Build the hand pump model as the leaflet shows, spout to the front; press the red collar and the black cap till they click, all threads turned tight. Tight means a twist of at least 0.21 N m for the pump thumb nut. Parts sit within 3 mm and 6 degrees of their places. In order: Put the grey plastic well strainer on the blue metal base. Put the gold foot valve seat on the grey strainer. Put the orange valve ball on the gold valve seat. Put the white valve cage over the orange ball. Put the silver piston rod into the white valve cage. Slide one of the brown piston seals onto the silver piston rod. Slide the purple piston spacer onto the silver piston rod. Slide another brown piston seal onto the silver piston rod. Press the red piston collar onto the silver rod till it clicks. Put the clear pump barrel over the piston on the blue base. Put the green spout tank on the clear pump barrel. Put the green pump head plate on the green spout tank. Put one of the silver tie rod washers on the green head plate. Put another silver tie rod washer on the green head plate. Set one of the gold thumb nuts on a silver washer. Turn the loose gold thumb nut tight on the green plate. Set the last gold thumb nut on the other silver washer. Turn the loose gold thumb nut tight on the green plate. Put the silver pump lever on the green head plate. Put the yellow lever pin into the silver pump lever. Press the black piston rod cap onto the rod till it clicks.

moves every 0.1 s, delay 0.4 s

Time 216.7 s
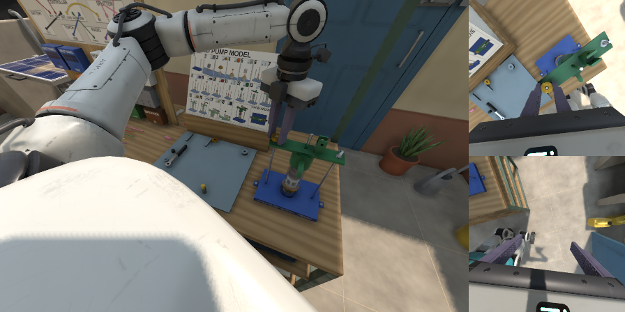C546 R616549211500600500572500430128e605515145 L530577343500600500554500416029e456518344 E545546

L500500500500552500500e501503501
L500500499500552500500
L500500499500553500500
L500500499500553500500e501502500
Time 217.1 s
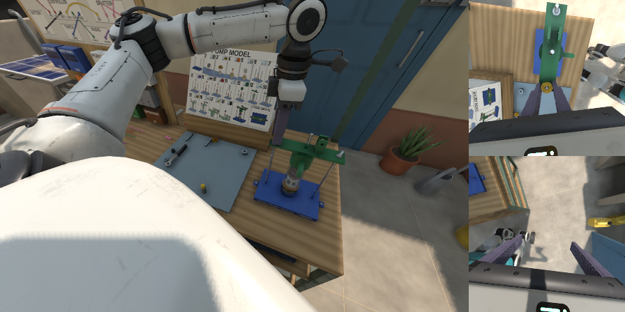C546 R616548211500600500572500430128e605515145 L530577343500600500478500402029e456520344 E545546

L500500499500552500500
L500500499500552500500
L500500499500553500500
L500500499500553500500e501500500
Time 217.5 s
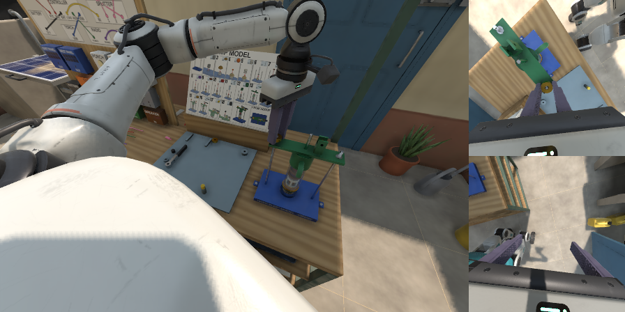C546 R616549211500600500572500430128e605515145 L530577343500600500416500446029e456522344 E545546

L500500499500552500500
L500500499500552500500
L500500499500551500510
L500500499500541500508
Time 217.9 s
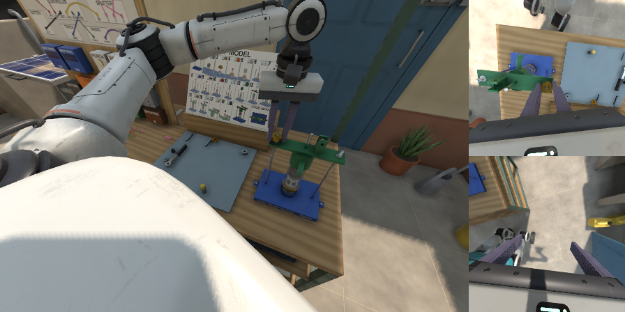C546 R616548211500600500572500430128e605515145 L530577343500600500402500522029e456523344 E545546

L500500499500526500500e500499500
L500500500500500500500
L500500501500476500500
L500500500500460500500
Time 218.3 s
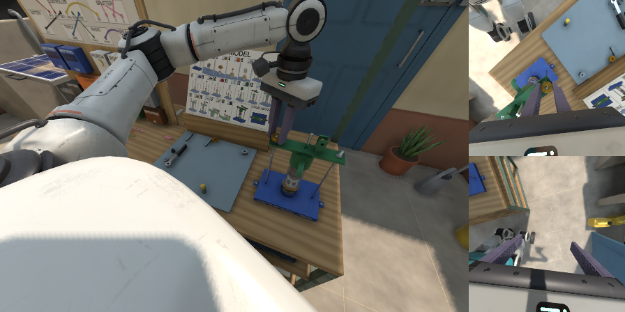C546 R616548211500600500572500430128e605515145 L530577343500600500446500584029e457524345 E545546

L500500500500451500500e499495499
L500500500500448500500
L500500500500448500500
L499500500500448500500
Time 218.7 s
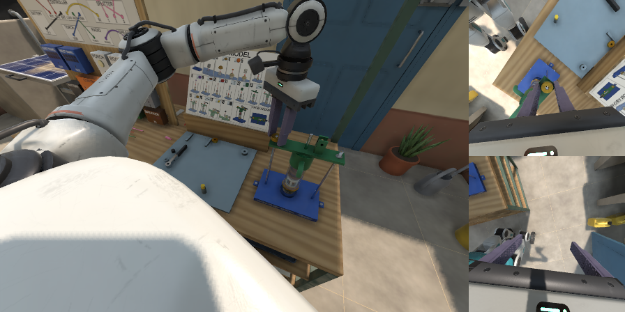C546 R616549211500600500572500430128e605515145 L530577343500600500450500587037e457525345 E545546

L499500500500447500500e500495499
L500500500500447500500
L501499500500448500500
L500500500499448500500e500495499
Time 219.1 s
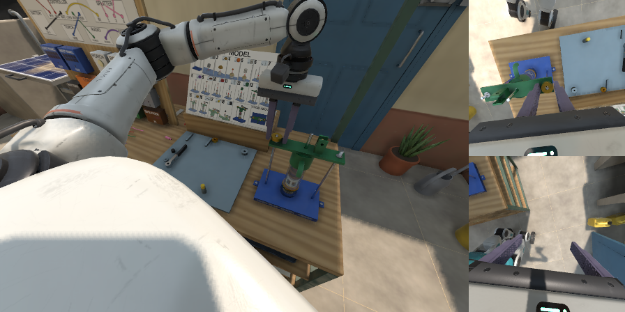C546 R616548211500600500572500430128e605515145 L530577343500600500404500529037e456523344 E545546

L500500500500448500500
L500500501500448500500
L500500500500448500500
L500500500500447500500e500495499
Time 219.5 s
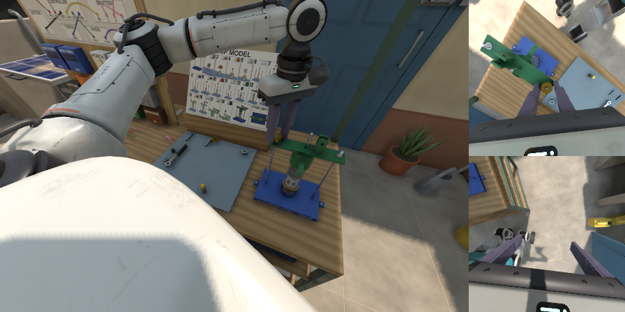C546 R616548211500600500572500430128e605515145 L530576343500600500412500453037e456522344 E545546

L500500500500447500500
L500500500500448500500
L500500500499448500500e500495499
L500500500499448500500
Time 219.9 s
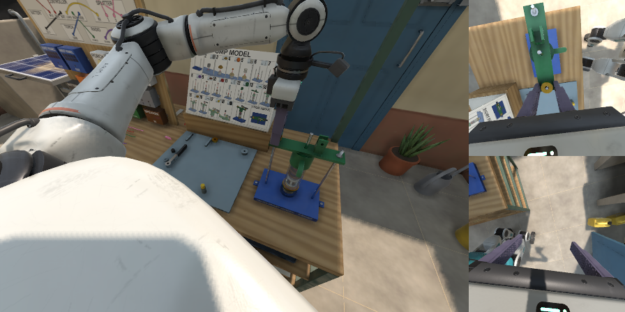C546 R616548211500600500572500430128e605515145 L530577343500600500471500404037e456520344 E545546

L500500500500448500500
L500500500500447500500
L500500500500447500500e499493498
L500500500500448500500
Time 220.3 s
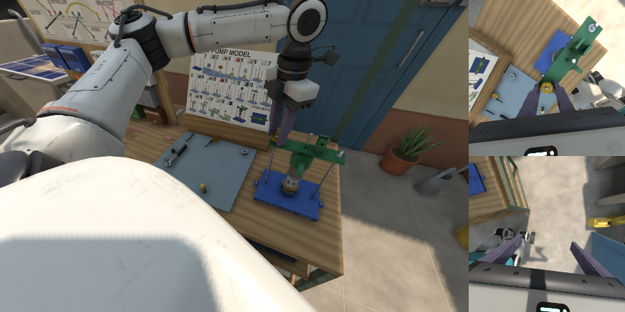C546 R616548211500600500572500430128e605515145 L530577343500600500548500412037e456518343 E545546

L500499499500448500500
L500500500500448500500
L500500500500448500500e499493498
L500500500500447500500
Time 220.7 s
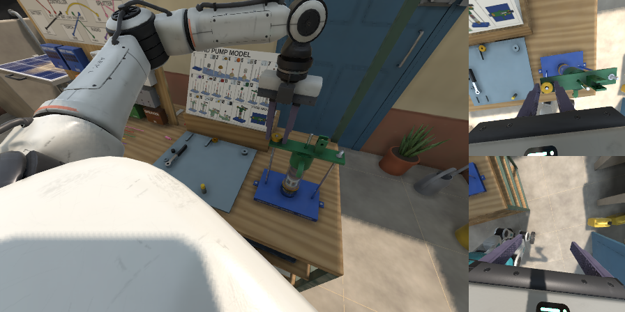C546 R616549211500600500572500430128e605515145 L530577343500600500596500472037e456516343 E545546

L500500500500449500463
L500500500500460500500
L500500500500472500500
L500500500500485499500
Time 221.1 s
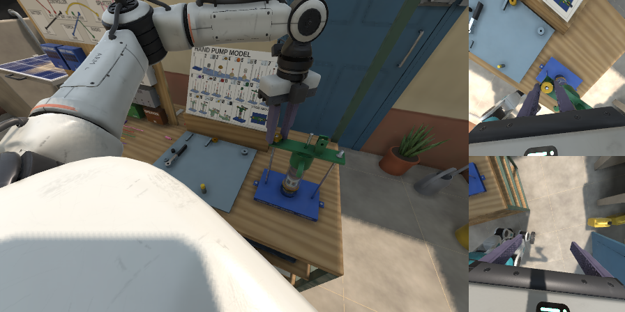C546 R616548211500600500572500430128e605515145 L530577343500600500588500548037e456514342 E545546

hold
L500500500500500500500
hold
hold
